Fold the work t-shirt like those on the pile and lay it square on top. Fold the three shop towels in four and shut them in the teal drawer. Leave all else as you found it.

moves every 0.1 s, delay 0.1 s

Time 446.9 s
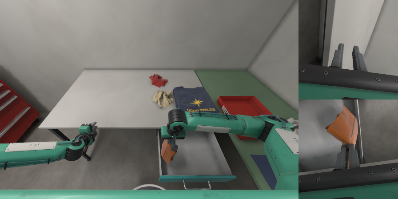C544 R529648319499600500400499500005e621596308 L412651349494546589497411546020e345574270 E500545

hold
hold
hold
hold
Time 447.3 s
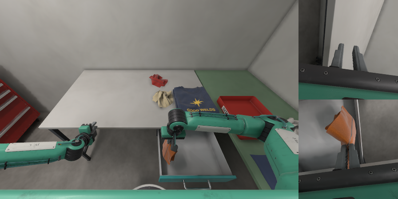C544 R529648319499600500400499500005e621596308 L412651349494546589497411546020e345574270 E500545

hold
hold
hold
hold
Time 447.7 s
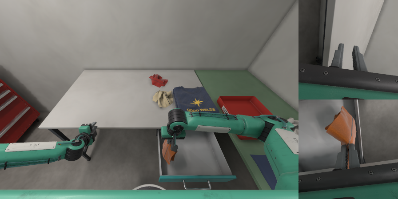C544 R529648319499600500400499500005e621596308 L412651349494546589497411546020e345574270 E500545

R500506500
R498513500
R497520499
R497525499
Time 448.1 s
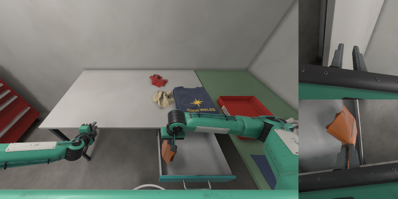C544 R528651319500600500400500500005e621597308 L412651349494546589497411546020e345574270 E500545

R499529500500499499500
R501530500500499500500
R507529499500500503500
R514525499500500506500e519502482
